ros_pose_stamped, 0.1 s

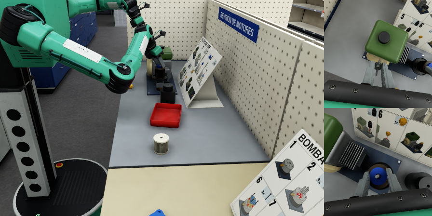R 608 119 161, 41 29 -86, 57 -82 0, 38. L 532 339 266, 42 9 -90, 23 -97 2, 16. Base. Camera 526 -1236 614, 6 88 -47, 100 -7 1
right_pose: {position: {x: 0.6082, y: 0.1190, z: 0.1612}, orientation: {x: -0.922, y: -0.287, z: -0.248, w: 0.079}}
right_gripper: {position: 0.0381}
left_pose: {position: {x: 0.5325, y: 0.3388, z: 0.2661}, orientation: {x: -0.969, y: -0.115, z: -0.219, w: 0.018}}
left_gripper: {position: 0.0158}
base: {forward: 0.0000, left: 0.0000, turn_left: 0.000}

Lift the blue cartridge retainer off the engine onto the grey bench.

right_pose: {position: {x: 0.6073, y: 0.1191, z: 0.1621}, orientation: {x: -0.922, y: -0.287, z: -0.248, w: 0.079}}
right_gripper: {position: 0.0004}
left_pose: {position: {x: 0.5324, y: 0.3388, z: 0.2662}, orientation: {x: -0.969, y: -0.115, z: -0.219, w: 0.018}}
left_gripper: {position: 0.0004}
